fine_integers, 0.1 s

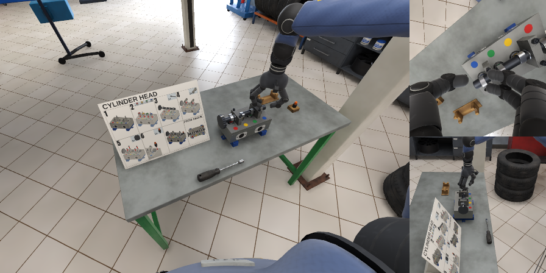R 725 -438 987, 0 0 -100, 42 91 0, 34, tips 0 -29 159, 15 27 160, -15 28 161. Base. Head -12 49. Camera 132 -23 1540, 64 -13 -76, -21 -98 0
72509,-43753,98676,-6736,-30672,-47,3421,0,-2915,15879,1517,2729,16042,-1517,2784,16054,0,0,0,-2088,8546

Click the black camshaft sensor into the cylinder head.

74877,-49404,98024,-7120,-30672,-279,3628,0,-2927,15860,1517,2851,16027,-1517,2804,16041,0,7,1,-2082,8546
